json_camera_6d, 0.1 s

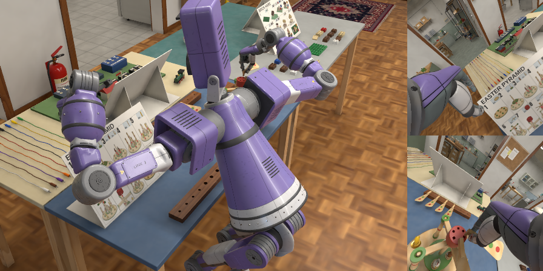R 188 -299 1970, -9 78 62, -79 -44 44, 0, tips 16 35 124, 17 55 126, 7 45 63, -10 43 56. L -402 -33 1389, 0 81 58, 77 37 -52, 24, tips 15 -19 124, 15 -75 126, 6 -43 74, -10 -40 66. Base. Camera 1167, 0 -81 -58
{"right": {"position": [0.188, -0.299, 1.970], "rotation": [-0.611, 0.451, -0.650, -0.787, -0.436, 0.437], "gripper": 0.000, "thumb": [0.016, 0.035, 0.124], "index": [0.017, 0.055, 0.126], "middle": [0.007, 0.045, 0.063], "ring": [-0.010, 0.043, 0.056]}, "left": {"position": [-0.402, -0.033, 1.389], "rotation": [0.638, -0.446, 0.627, 0.770, 0.370, -0.520], "gripper": 0.024, "thumb": [0.015, -0.019, 0.124], "index": [0.015, -0.075, 0.126], "middle": [0.006, -0.043, 0.074], "ring": [-0.010, -0.040, 0.066]}, "base": [0.000, 0.000, 0.000]}

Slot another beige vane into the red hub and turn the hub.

{"right": {"position": [0.188, -0.299, 1.970], "rotation": [-0.613, 0.449, -0.650, -0.785, -0.436, 0.439], "gripper": 0.000, "thumb": [0.018, 0.050, 0.119], "index": [0.019, 0.040, 0.120], "middle": [0.007, 0.045, 0.063], "ring": [-0.010, 0.043, 0.056]}, "left": {"position": [-0.402, -0.033, 1.388], "rotation": [0.638, -0.446, 0.628, 0.770, 0.371, -0.520], "gripper": 0.024, "thumb": [0.015, -0.019, 0.124], "index": [0.014, -0.075, 0.125], "middle": [0.006, -0.043, 0.074], "ring": [-0.010, -0.040, 0.066]}, "base": [0.000, 0.000, 0.000]}
